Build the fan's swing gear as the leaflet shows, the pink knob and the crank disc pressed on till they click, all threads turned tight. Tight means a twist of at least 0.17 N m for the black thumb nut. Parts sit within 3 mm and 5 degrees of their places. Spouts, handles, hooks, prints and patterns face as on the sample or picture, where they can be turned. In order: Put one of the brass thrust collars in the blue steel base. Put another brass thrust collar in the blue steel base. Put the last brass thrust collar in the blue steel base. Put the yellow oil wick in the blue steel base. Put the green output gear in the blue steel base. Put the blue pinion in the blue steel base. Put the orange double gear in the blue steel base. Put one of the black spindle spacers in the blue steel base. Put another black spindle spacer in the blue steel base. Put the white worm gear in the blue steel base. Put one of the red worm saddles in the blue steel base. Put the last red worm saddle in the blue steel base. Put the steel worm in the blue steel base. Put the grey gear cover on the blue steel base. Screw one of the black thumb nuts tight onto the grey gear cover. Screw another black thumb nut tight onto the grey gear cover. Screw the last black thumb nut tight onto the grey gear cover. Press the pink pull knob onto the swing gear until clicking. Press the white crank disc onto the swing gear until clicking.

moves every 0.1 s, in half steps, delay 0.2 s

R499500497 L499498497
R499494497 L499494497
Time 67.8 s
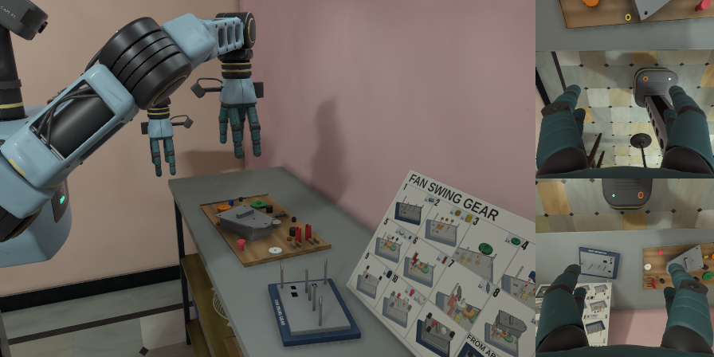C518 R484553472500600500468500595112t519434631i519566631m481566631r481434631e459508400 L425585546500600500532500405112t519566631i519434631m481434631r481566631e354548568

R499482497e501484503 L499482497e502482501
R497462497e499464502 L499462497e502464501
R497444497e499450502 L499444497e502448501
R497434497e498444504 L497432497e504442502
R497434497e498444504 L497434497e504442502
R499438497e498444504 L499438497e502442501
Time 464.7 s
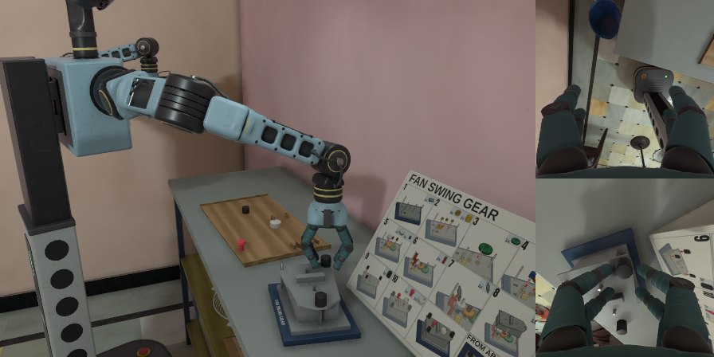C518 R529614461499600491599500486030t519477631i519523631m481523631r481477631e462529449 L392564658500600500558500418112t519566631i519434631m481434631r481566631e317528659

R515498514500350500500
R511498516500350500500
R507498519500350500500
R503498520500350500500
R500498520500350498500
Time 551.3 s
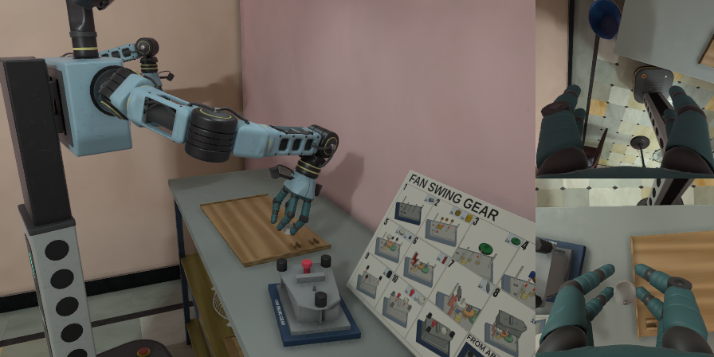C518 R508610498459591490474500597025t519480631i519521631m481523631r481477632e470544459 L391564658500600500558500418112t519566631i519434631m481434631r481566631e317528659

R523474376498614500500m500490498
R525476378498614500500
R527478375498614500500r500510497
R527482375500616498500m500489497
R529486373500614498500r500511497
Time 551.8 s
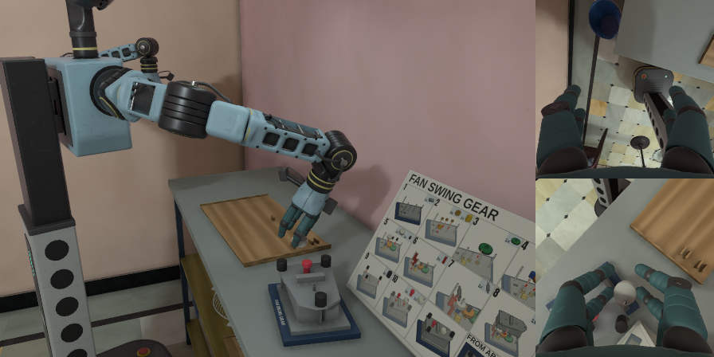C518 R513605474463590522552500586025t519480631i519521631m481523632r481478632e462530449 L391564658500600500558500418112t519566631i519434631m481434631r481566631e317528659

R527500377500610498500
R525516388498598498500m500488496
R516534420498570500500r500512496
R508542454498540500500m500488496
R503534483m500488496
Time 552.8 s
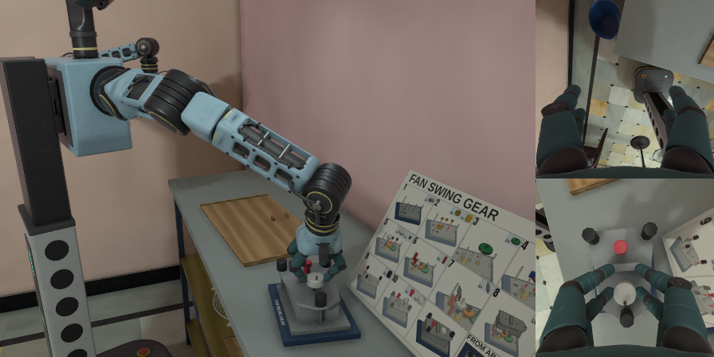C518 R521610444496591542600501507025t519480631i519521631m481522631r481478631e459528447 L392564658500600500558500418112t519566631i519434631m481434631r481566631e317528659

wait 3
Rm500485495r500515495
R496496503
hold
Rr500516495
R496498501m500484495
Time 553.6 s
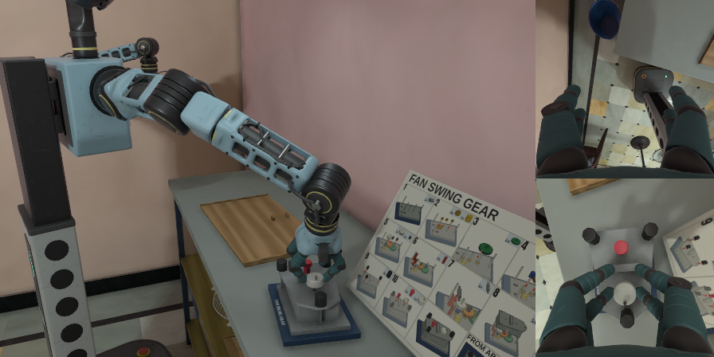C518 R521610445496591542600500508025t519480631i519521631m481522631r481478631e459527447 L392564658500600500558500418112t519566631i519434631m481434631r481566631e317528659

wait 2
Rr500517494
R498500500m500483495
R496502503500496500500
R496506503500494500500r500517494
R496506503
R498506500m500482494r500518494
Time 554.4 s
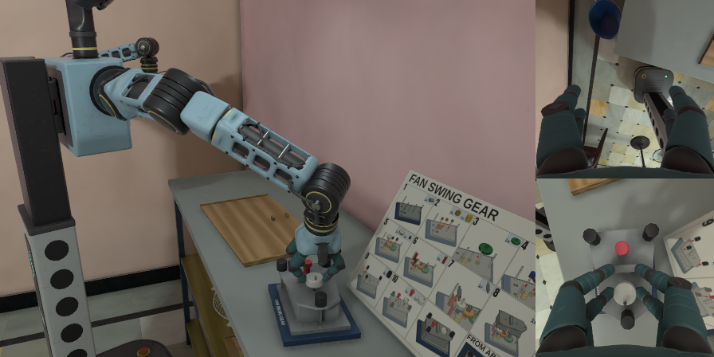C518 R521610445496591542600501509025t519480631i519521631m481522631r481478631e459527447 L392564658500600500558500418112t519566631i519434631m481434631r481566631e317528659

R498506500
R498506500
R498506500
R498508500r500519494
R496508501m500481494
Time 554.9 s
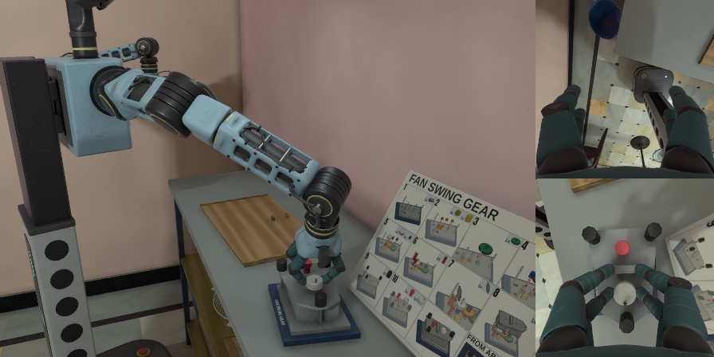C518 R521612445495591542599501510025t519480631i519521631m481522631r481478631e459529447 L392564658500600500558500418112t519566631i519434631m481434631r481566631e317528659

R496508501
R496508501
Rm500481493r500519493
R498502500m500480493
Rr500520493
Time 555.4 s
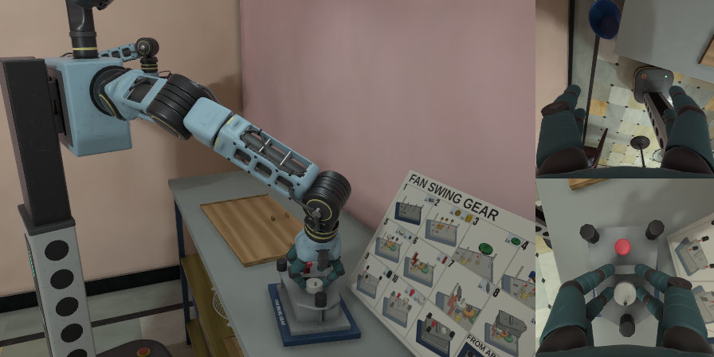C518 R521614445495591542599501510025t519480631i519521631m481522631r481478631e460530448 L392564658500600500558500418112t519566631i519434631m481434631r481566631e317528659

hold
hold
Rm500479492
hold
R498500498
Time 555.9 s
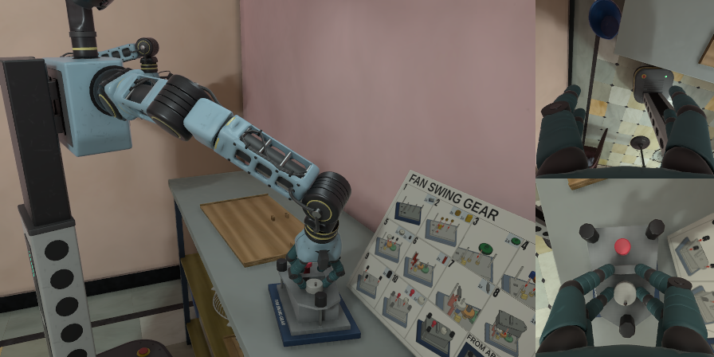C518 R521614445495591542599501510025t519480631i519521631m481522631r481478631e460530448 L392564658500600500558500418112t519566631i519434631m481434631r481566631e317528659

Rm500479492r500521493
hold
R498500500m500478492
Rr500521492
hold
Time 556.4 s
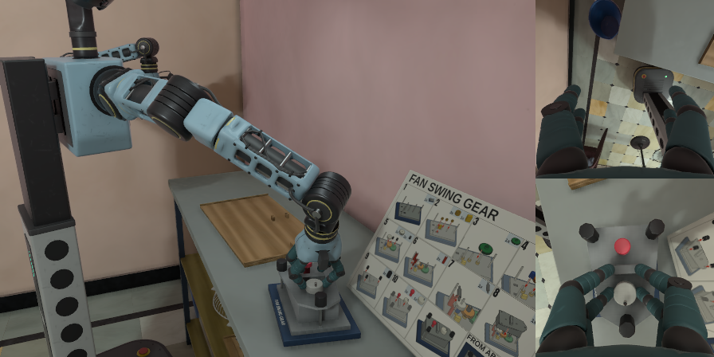C518 R521614445495591542599501510025t519480631i519521631m481522631r481478631e460530448 L392564658500600500558500418112t519566631i519434631m481434631r481566631e317528659

hold
Rt500490500i500509500m500487494r500512494
Rm500489494r500510495
Rm500490495r500509495
Rm500492496r500508496
Rm500493497r500507497
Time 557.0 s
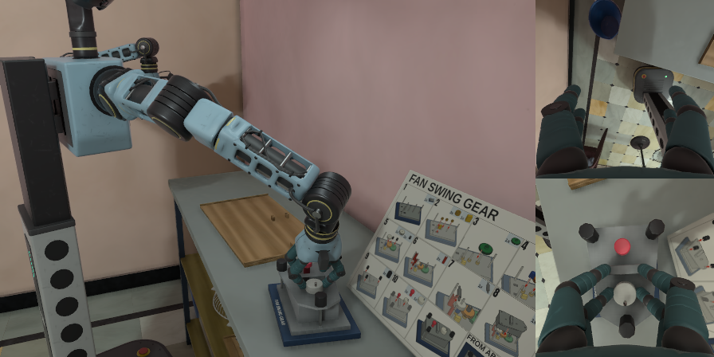C518 R521614445495591542599501510038t519472631i519526631m481522630r481477630e460530448 L392564658500600500558500418112t519566631i519434631m481434631r481566631e317528659

Rm500495498r500506498
Rm500496499r500504499
Rm500497499r500503499
Rm500498500r500502500
Rm500499500r500500501
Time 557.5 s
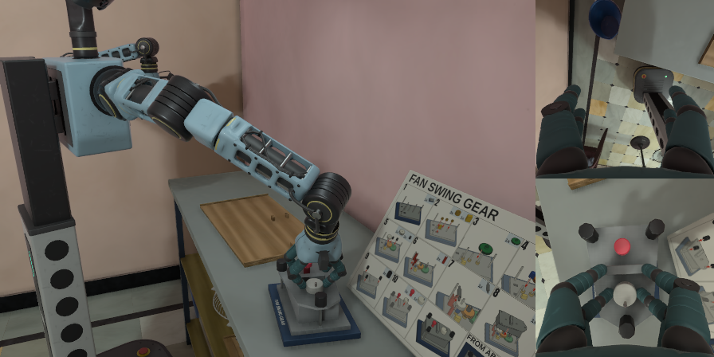C518 R521614445495591542599501510044t519470631i519530631m481523629r481477629e460530448 L392564658500600500558500418112t519566631i519434631m481434631r481566631e317528659

Rm500500501r500499501
Rm500501501r500498501
Rm500502501r500498501
Rm500503501r500496501
Rm500505501r500495501
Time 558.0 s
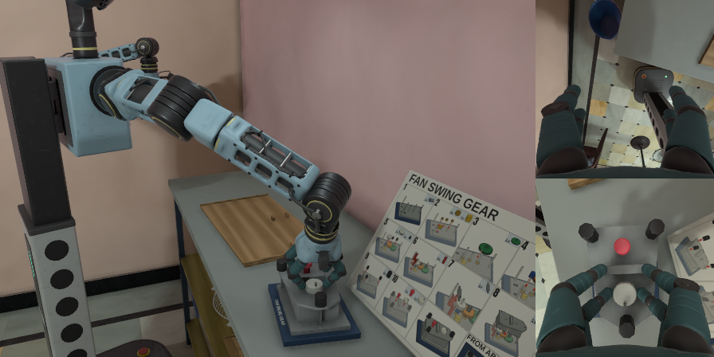C518 R521614445495591542599501510044t519470631i519530631m481524630r481475630e460530448 L392564658500600500558500418112t519566631i519434631m481434631r481566631e317528659

Rr500496500
hold
hold
R498488500
R498478500498500498500
